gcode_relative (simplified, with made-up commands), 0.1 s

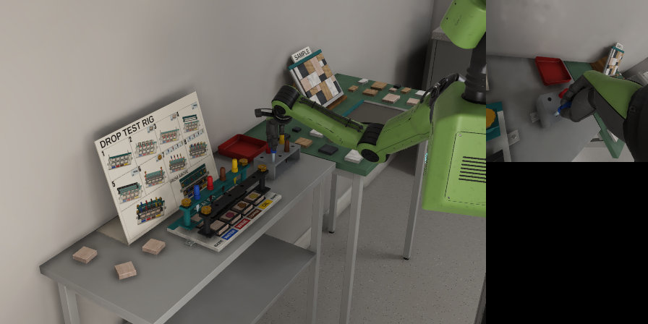R 564 -509 104, 0 0 -100, 37 -93 0, 7, tips 15 37 124, 24 57 126, 7 59 125, -10 43 56. Base. Camera 215 1194 972, 23 -85 -47, -97 -25 0

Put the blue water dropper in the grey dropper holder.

G91 G1 X0.0 Y0.2 Z-9.1 A0.0 B0.0 C0.5 S0.0
